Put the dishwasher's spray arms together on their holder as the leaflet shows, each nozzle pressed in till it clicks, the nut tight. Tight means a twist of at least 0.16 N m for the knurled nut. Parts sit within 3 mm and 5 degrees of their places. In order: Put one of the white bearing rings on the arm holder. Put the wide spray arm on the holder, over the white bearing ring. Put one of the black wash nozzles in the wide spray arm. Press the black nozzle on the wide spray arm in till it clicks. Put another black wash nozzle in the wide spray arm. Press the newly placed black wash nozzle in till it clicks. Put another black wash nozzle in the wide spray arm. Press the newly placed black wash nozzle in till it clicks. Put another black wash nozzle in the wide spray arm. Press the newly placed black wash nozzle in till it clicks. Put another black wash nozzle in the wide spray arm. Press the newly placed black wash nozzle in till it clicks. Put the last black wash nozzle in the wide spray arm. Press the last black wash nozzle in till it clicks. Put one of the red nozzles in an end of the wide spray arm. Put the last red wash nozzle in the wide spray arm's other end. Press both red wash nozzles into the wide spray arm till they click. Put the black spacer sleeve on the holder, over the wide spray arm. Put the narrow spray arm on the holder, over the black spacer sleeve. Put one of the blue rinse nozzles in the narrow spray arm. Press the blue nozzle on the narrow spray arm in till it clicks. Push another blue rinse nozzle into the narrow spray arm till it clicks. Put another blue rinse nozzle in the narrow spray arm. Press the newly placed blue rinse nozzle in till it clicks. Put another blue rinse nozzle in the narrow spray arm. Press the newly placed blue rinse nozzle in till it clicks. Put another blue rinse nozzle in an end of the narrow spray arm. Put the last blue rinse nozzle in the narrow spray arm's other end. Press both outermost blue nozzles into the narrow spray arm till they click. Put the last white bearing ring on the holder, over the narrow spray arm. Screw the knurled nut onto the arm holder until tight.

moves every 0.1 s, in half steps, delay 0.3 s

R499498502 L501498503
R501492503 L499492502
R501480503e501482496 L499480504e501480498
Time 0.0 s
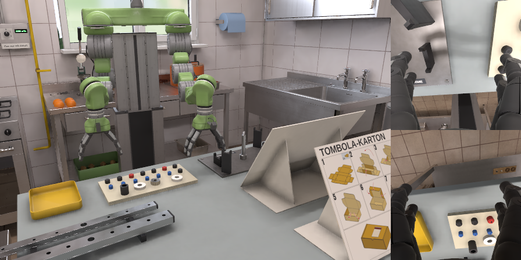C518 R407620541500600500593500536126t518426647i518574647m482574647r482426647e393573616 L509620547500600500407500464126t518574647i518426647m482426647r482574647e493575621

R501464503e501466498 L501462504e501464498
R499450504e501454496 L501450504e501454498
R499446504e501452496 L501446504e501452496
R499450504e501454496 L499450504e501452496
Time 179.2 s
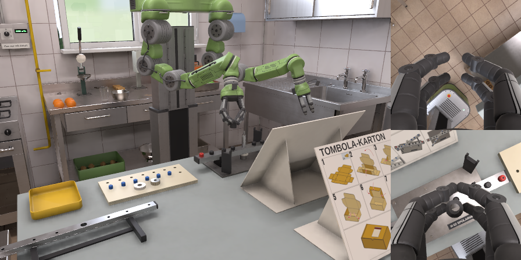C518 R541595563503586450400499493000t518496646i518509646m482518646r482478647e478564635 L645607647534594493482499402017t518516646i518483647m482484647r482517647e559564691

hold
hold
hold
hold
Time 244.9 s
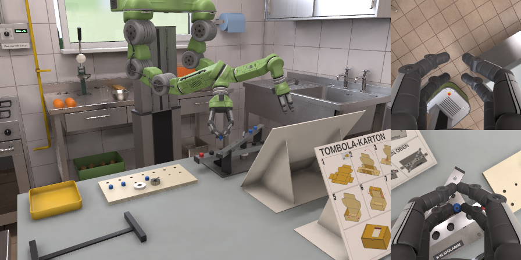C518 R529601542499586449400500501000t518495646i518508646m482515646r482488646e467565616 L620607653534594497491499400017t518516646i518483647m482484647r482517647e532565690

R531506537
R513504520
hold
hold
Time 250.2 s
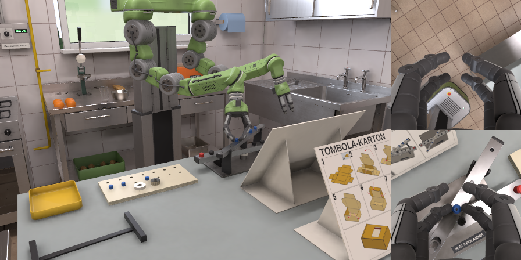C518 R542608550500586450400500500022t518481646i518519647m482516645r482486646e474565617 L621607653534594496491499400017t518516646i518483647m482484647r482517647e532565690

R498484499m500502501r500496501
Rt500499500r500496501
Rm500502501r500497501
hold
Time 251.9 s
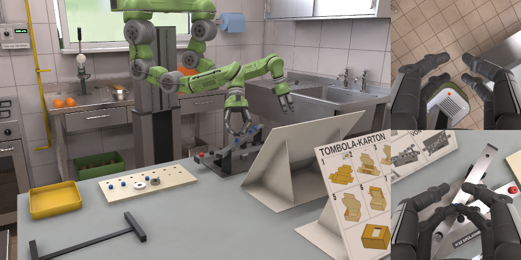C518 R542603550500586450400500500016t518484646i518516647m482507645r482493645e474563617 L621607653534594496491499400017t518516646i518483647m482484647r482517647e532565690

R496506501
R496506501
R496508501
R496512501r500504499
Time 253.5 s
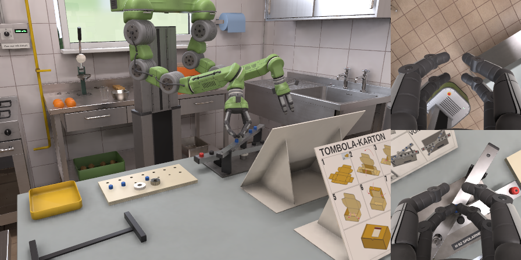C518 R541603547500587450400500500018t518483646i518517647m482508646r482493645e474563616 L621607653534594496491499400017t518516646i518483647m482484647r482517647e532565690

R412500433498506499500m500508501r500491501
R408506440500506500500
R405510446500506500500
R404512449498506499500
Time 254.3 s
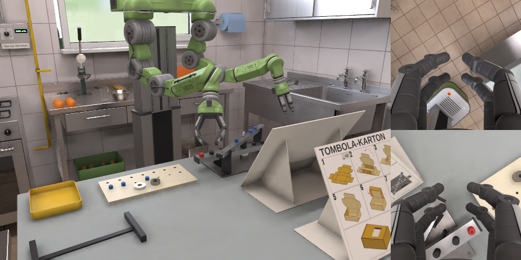C518 R511603522497586450400501508033t518475646i518524647m482524647r482476647e463565609 L620607653534594496491499400017t518516646i518483647m482484647r482517647e532565690

R400522465500504500500
R399524469500506500500
R398526471
R400528473498504501500
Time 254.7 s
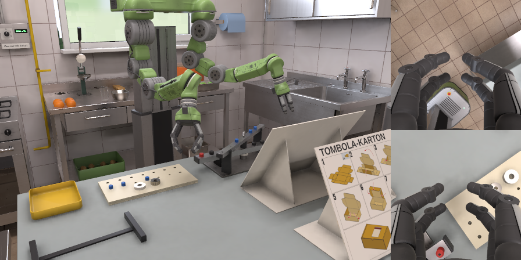C518 R489607514495587450401500511033t518475646i518524647m482524647r482476647e454569609 L620607653534594496491499400017t518516646i518483647m482484647r482517647e532565690

R398532477498504501500
R397534481500504500500
R399536483500504500500
R402538488
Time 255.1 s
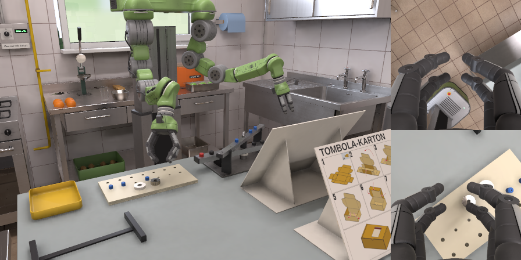C518 R468613507493586450401500514033t518475646i518524647m482524647r482476647e447571610 L620607653534594496491499400017t518516646i518483647m482484647r482517647e532565690

R406542494
R414542498498502501500
R433534503
R455524505500502500500
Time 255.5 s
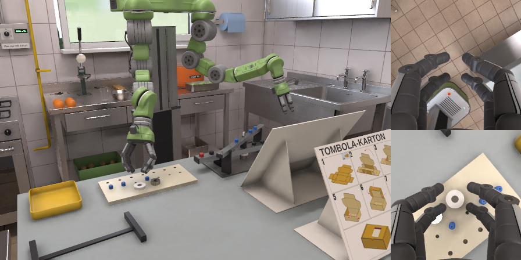C518 R445622504492587451401501516033t518475646i518524647m482524647r482476647e440575611 L620607652534594496491499400017t518516646i518483647m482484647r482517647e532565690

R479510503
R493502502
hold
hold
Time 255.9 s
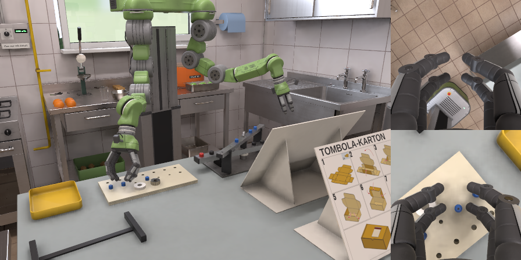C518 R434628504492587451402501517033t518475646i518524647m482524647r482476647e437576612 L620607653534594496491499400017t518516646i518483647m482484647r482517647e532565690

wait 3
R501500504
hold
R499498502
hold
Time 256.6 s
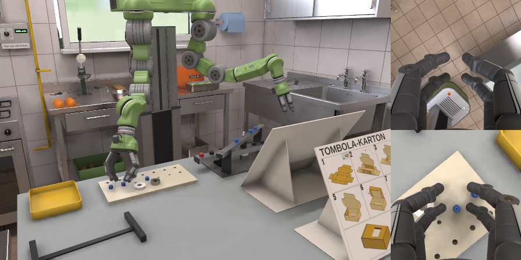C518 R434628504492586450402500517033t518475646i518524647m482524647r482476647e437576612 L620607653534594496491499400017t518516646i518483647m482484647r482517647e532565690

R499498502
R499504504t500505500i500495500m500495500r500505500
R499512504
R498516506t500505500i500495500m500495500r500505500
R498512506t500505500i500495500m500495500r500505500
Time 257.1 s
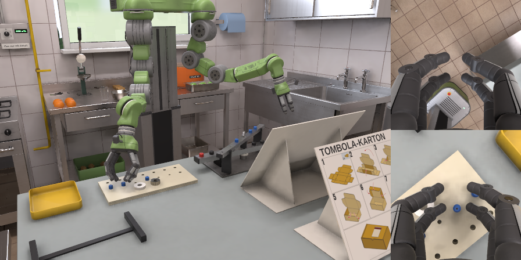C518 R434628504492586451402500517033t518475646i518524647m482524647r482476647e437576612 L620607652534594496491499400017t518516646i518483647m482484647r482517647e532565690

R499508504t500505500i500495500m500495500r500505500
Rt500505500i500495500m500495500r500505500
R499500502t500505500i500495500m500495500r500505500
Rt500505500i500495500m500495500r500505500
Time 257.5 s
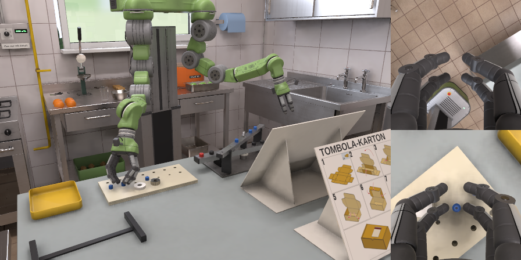C518 R434631505492587451402500517021t518482646i518519647m482518647r482481647e437577613 L620607652534594496491499400017t518516646i518483647m482484647r482517647e532565690

R499502504t500505500i500494500m500499500r500501500
Rt500505500i500494499
R499504502t500505500i500494499m500500499r500500499
Rt500505500i500495500
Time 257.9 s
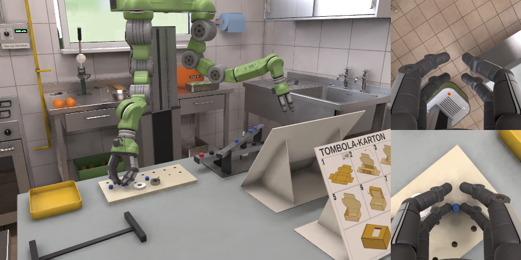C518 R434632505492586450402500517007t518489646i518512647m482514647r482486647e437577613 L620607653534594496491499400017t518516646i518483647m482484647r482517647e532565690

Rt500505497i500491496m500488496r500512496
R499502502t500513492i500479488m500475489r500525489
Rt500508495i500487492m500483493r500517493
R499500502t500500499i500498499m500494499r500505499
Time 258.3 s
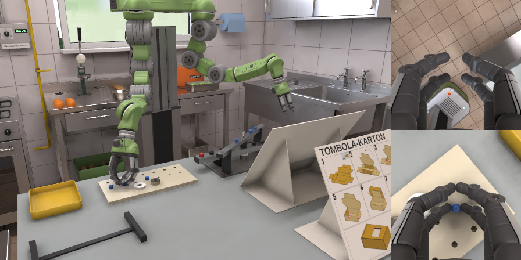C518 R434632505492586450402500517000t518494647i518507647m482514647r482485647e437577613 L620607653534594496491499400017t518516646i518483647m482484647r482517647e532565690

R499488502i500499499
R500472500t500500499i500499499m500494498
R513452491
R531438484500498500500
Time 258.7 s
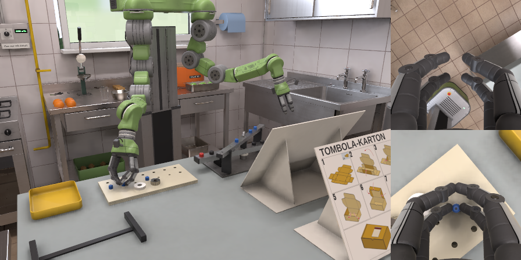C518 R434632505492587451402500517000t518493646i518506645m482513647r482487647e437577613 L620607653534594496491499400017t518516646i518483647m482484647r482517647e532565690

R554432483500496500500
R574434493500494500500t500502500i500497499
R588440503500494500500
R595450515500494500500
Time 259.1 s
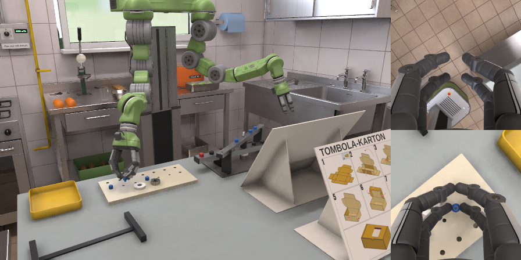C518 R439622502492586450401500516000t518493645i518506645m482513647r482486647e439574610 L620607653534594497491499400017t518516646i518483647m482484647r482517647e532565690

R599458524500494500500
R600464529500494500500
R601470533500494500500
R600474535501494498500e528482503
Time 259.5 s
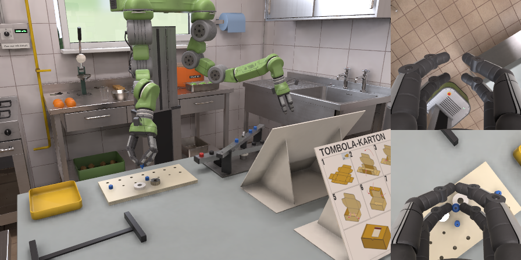C518 R458610503494586450401500512000t518493646i518506645m482513647r482486647e444571609 L620607652534594497491500400017t518516646i518483647m482484647r482517647e532565690

R599478539501494498500
R598480543501494498500
R597484547500494500500
R597488549502494501500
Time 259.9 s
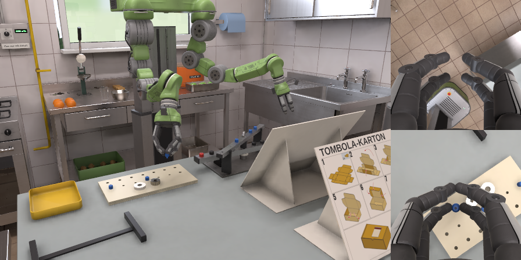C518 R477605509495586450400500509000t518493646i518506645m482513647r482486647e449569610 L620607653534594497491500400017t518516646i518483647m482484647r482517647e532565690

R596490550
R594492552501496498500
R593496556501494498500
R591500562
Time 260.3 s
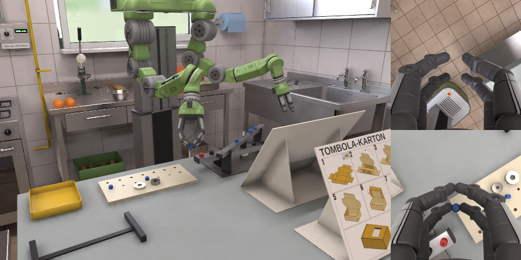C518 R498601519497586450400499505000t518493646i518506645m482513647r482486647e456567611 L620607653534594497491500400017t518516646i518483647m482484647r482517647e532565690

R587502562500496500500
R579506562
R564510556
R544508545501498498500
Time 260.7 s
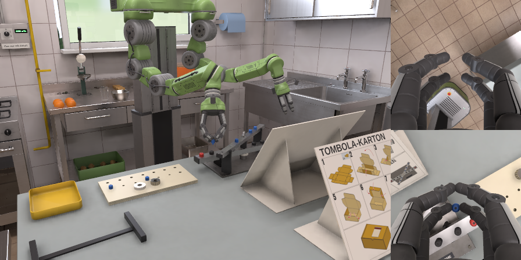C518 R521601532499586450400500502000t518493646i518506645m482513647r482486647e466565613 L620607653534594497491500400017t518516646i518483647m482484647r482517647e532565690

R523504529
R507502512
hold
hold
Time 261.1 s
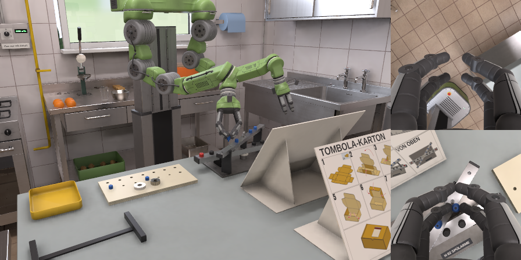C518 R533603542499586449400499500000t518493646i518506645m482513647r482486647e470564615 L621607653534594496491499400017t518516646i518483647m482484647r482517647e532565690

hold
hold
hold
R496498501
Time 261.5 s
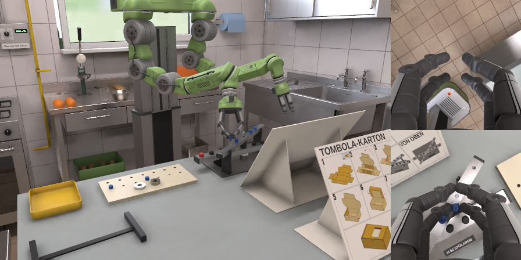C518 R534603544500586450400500500000t518493646i518506645m482513647r482486647e470565616 L620607653534594496491499400017t518516646i518483647m482484647r482517647e532565690

hold
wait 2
R497502489
R495506478
R496508476
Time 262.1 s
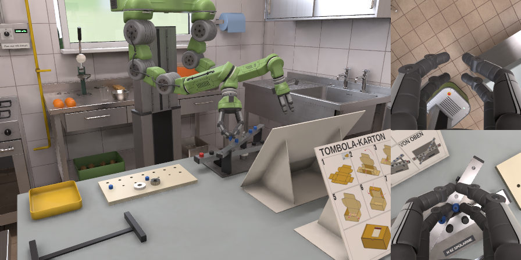C518 R534603544500586450400500500000t518493646i518506645m482513647r482486647e470565616 L620607653534594496491499400017t518516646i518483647m482484647r482517647e532565690

R494510482
R494510490
R497508497
R498508499
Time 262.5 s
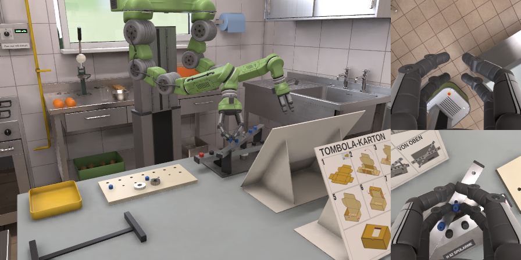C518 R534605539500587450400500500000t518493646i518506645m482513647r482486647e471565613 L621607653534594496491499400017t518516646i518483647m482484647r482517647e532565690

R498508501
R498506501
R498506501r500507497
hold
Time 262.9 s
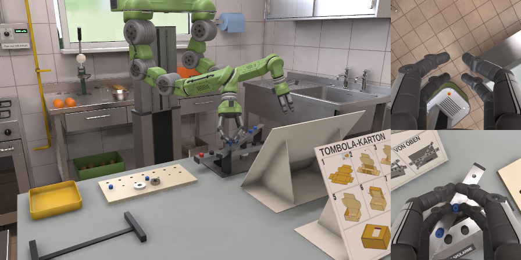C518 R534607538500586450400500500000t518493646i518506645m482513647r482486647e471565613 L620607653534594496491499400017t518516646i518483647m482484647r482517647e532565690

hold
R496504501r500506498
hold
hold
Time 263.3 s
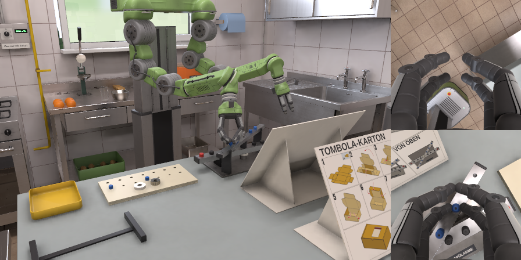C518 R534607538500586450400500500000t518493646i518506645m482513647r482486647e471565613 L620607653534594496491499400017t518516646i518483647m482484647r482517647e532565690

Rt500491501i500510501m500487494r500513495
Rm500485494r500515494
Rm500486494
hold
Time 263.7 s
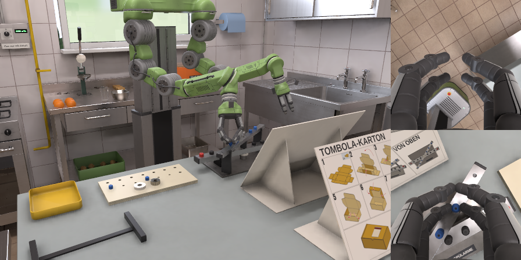C518 R534607538500586450400500500000t518493646i518506645m482513646r482486647e471566613 L620607653534594496491499400017t518516646i518483647m482484647r482517647e532565690

hold
hold
hold
hold
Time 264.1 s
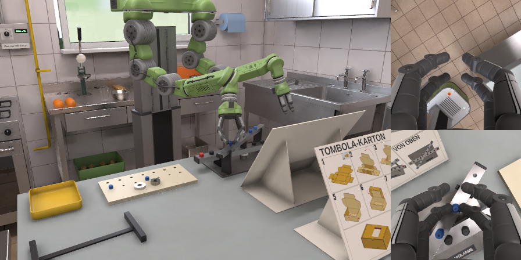C518 R534607538500586450400500500016t518484647i518516646m482512646r482486646e471566613 L620607653534594496491499400017t518516646i518483647m482484647r482517647e532565690

hold
R496508501
R496512501
R496516501
R496520501
R496520501
R496518501
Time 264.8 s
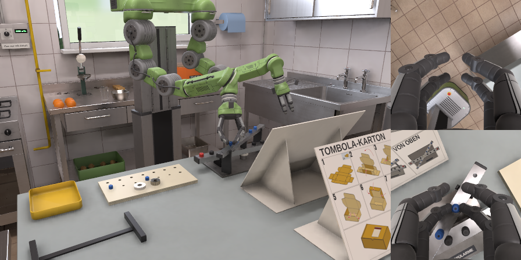C518 R534608538500586449400500500016t518484647i518516646m482512646r482486646e471566613 L620607653534594496491499400017t518516646i518483647m482484647r482517647e532565690

R496518501
hold
hold
Rr500510497
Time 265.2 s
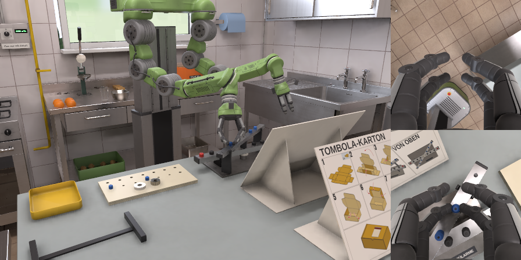C518 R534609538501586449400501500016t518484647i518516646m482512645r482487646e471566613 L620607653534594496491499400017t518516646i518483647m482484647r482517647e532565690

Rm500489496r500507498
R495506503m500496499r500503499
R496498501m500501500r500500501
R496498501t500498500i500502500m500502500r500499500
R496496501t500497500i500503500m500502500
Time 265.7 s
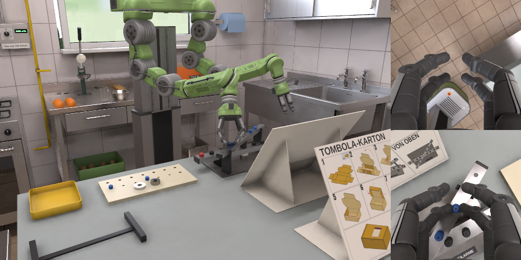C518 R534609538500586450400501500016t518484647i518516646m482512646r482486646e471566613 L620607653534594496491499400017t518516646i518483647m482484647r482517647e532565690

R498488501t500497500i500503500m500502500r500499499
R498478501i500501500
R498474501
R496476501m500503500r500498500
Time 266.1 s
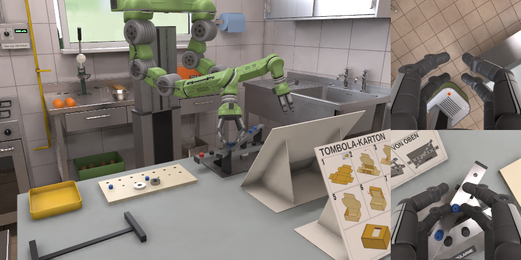C518 R534608538500587450400500500020t518482647i518518646m482514646r482484646e471566613 L621607653534594496491499400017t518516646i518483647m482484647r482517647e532565690

R498484501r500497501
Rm500503501
hold
hold
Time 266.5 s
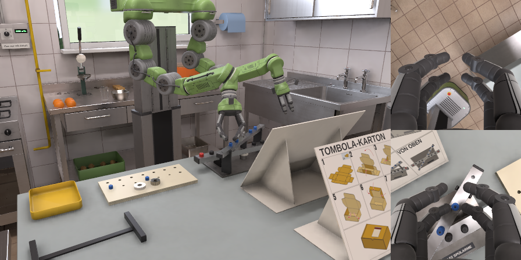C518 R534603538500586450400500500022t518481647i518519646m482517646r482483646e471564613 L620607653534594496491499400017t518516646i518483647m482484647r482517647e532565690

Rt500503500i500497500m500491500r500509500
Rm500488498r500512498
Ri500498500m500487497r500513497
Rm500492498r500508498
hold
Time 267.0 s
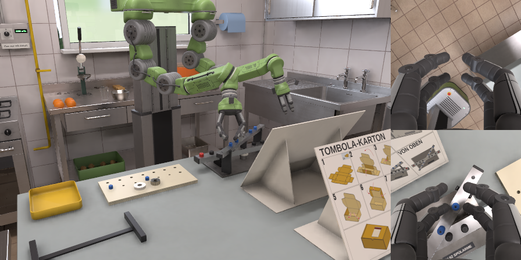C518 R534603538500586450400500500021t518481647i518518646m482517647r482483647e471564613 L621607653534594496491499400017t518516646i518483647m482484647r482517647e532565690

hold
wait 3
R500502500
R500506500
R500508500
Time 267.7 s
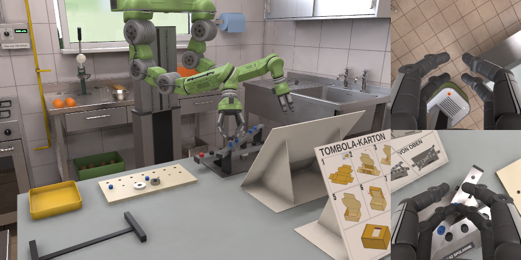C518 R534603538500586450400500500017t518484647i518516646m482507645r482493645e471564613 L621607653534594496491499400017t518516646i518483647m482484647r482517647e532565690

R498508501
R496506501
R496508501
R496512501m500497499
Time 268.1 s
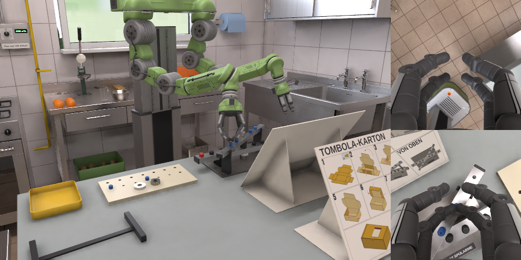C518 R534605538500586450400500500017t518484647i518516646m482507645r482493645e471565613 L621607653534594496491499400017t518516646i518483647m482484647r482517647e532565690

R496520501m500496498r500504498
R496520501m500493497r500506497
Rm500491496r500509496
Rm500489496r500511496
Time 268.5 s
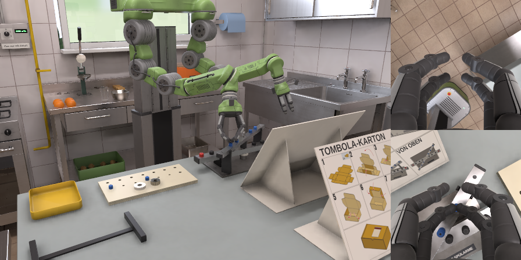C518 R534606538501586449400501500017t518484647i518516646m482507645r482493645e471565613 L620607653534594496491499400017t518516646i518483647m482484647r482517647e532565690

Rm500487495r500513495
R496514501m500490497r500511496
R496498501m500496499r500503499
R492482500t500499500i500501500m500501500r500499500
R471474492500502500500t500498500i500502500r500498499
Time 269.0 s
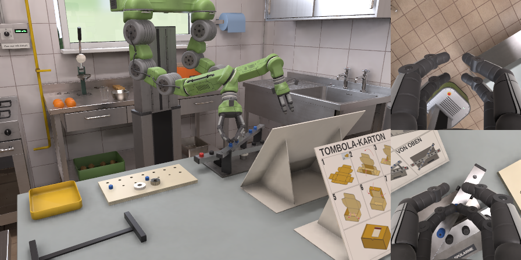C518 R534606538501586449400501500017t518484647i518516646m482507645r482493645e471565613 L620607653534594496491499400017t518516646i518483647m482484647r482517647e532565690

R443476487500504500500t500494500i500507500m500512501r500488501
R418490480500504500500t500492500i500509500m500516501r500484501
R403502474500504500500t500495500i500506500
R398514473500504500500r500492501
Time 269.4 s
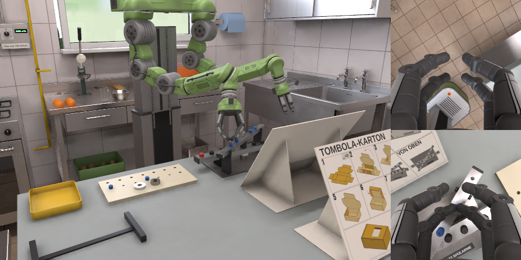C518 R531603537500587450400500501020t518482647i518518646m482508645r482492645e468565613 L621607652534594497491500400017t518516646i518483647m482484647r482517647e532565690

R398520471499504502500m500504500
R400522471499504502500
R402524472500504500500
R401528474500504500500
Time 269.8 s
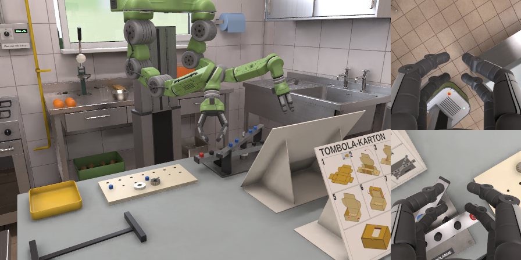C518 R511604532499587450400501503033t518476647i518525646m482523646r482477646e457569616 L620607653534594496491499400017t518516646i518483647m482484647r482517647e532565690

R401530474499504502500
R403534474499504502500
R403536474500504500500
R405540475500504500500
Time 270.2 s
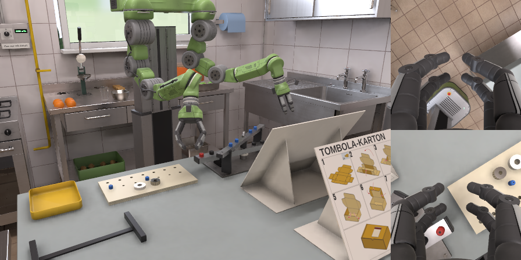C518 R492609526498587450400501505033t518476647i518525646m482525646r482476647e450571618 L621607653534594496491499400017t518516646i518483647m482484647r482517647e532565690

R409544476
R417548478
R425548480498502501500
R442540486
